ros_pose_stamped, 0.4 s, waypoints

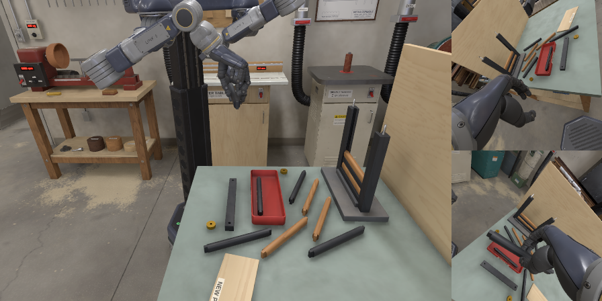R 472 -175 359, 1 0 -100, 54 84 1, 12, tips 15 32 124, 23 58 125, 7 58 126, -10 43 56, -22 42 51. L 253 1 247, 0 1 -100, -100 0 0, 33, tips 15 -23 124, 23 -71 125, 6 -70 125, -10 -41 66, -22 -39 59. Base. Camera 1087 -660 578, -71 52 -47, 60 80 -3
right_pose: {position: {x: 0.4721, y: -0.1754, z: 0.3587}, orientation: {x: 0.280, y: 0.960, z: 0.002, w: 0.004}}
right_gripper: {position: 0.0116}
right_thumb: {thumb_x: 0.0148, thumb_y: 0.0318, thumb_z: 0.1243}
right_index: {index_x: 0.0229, index_y: 0.0584, index_z: 0.1251}
right_middle: {middle_x: 0.0073, middle_y: 0.0585, middle_z: 0.1256}
right_ring: {ring_x: -0.0099, ring_y: 0.0427, ring_z: 0.0556}
right_little: {little_x: -0.0219, little_y: 0.0420, little_z: 0.0506}
left_pose: {position: {x: 0.2533, y: 0.0008, z: 0.2475}, orientation: {x: -0.709, y: 0.706, z: 0.004, w: 0.001}}
left_gripper: {position: 0.0331}
left_thumb: {thumb_x: 0.0149, thumb_y: -0.0225, thumb_z: 0.1241}
left_index: {index_x: 0.0234, index_y: -0.0708, index_z: 0.1254}
left_middle: {middle_x: 0.0063, middle_y: -0.0705, middle_z: 0.1253}
left_ring: {ring_x: -0.0096, ring_y: -0.0405, ring_z: 0.0661}
left_little: {little_x: -0.0218, little_y: -0.0395, little_z: 0.0591}
base: {forward: 0.0000, left: 0.0000, turn_left: 0.000}

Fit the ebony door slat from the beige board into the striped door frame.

right_pose: {position: {x: 0.4726, y: -0.1733, z: 0.3589}, orientation: {x: 0.280, y: 0.960, z: 0.001, w: 0.004}}
right_gripper: {position: 0.0000}
right_thumb: {thumb_x: 0.0170, thumb_y: 0.0526, thumb_z: 0.1171}
right_index: {index_x: 0.0214, index_y: 0.0485, index_z: 0.1213}
right_middle: {middle_x: 0.0055, middle_y: 0.0480, middle_z: 0.1208}
right_ring: {ring_x: -0.0100, ring_y: 0.0425, ring_z: 0.0557}
right_little: {little_x: -0.0214, little_y: 0.0415, little_z: 0.0509}
left_pose: {position: {x: 0.2535, y: 0.0025, z: 0.2474}, orientation: {x: -0.709, y: 0.706, z: 0.003, w: -0.001}}
left_gripper: {position: 0.0336}
left_thumb: {thumb_x: 0.0150, thumb_y: -0.0226, thumb_z: 0.1241}
left_index: {index_x: 0.0233, index_y: -0.0707, index_z: 0.1254}
left_middle: {middle_x: 0.0063, middle_y: -0.0704, middle_z: 0.1253}
left_ring: {ring_x: -0.0097, ring_y: -0.0406, ring_z: 0.0655}
left_little: {little_x: -0.0216, little_y: -0.0395, little_z: 0.0591}
base: {forward: 0.0765, left: 0.0942, turn_left: -0.056}
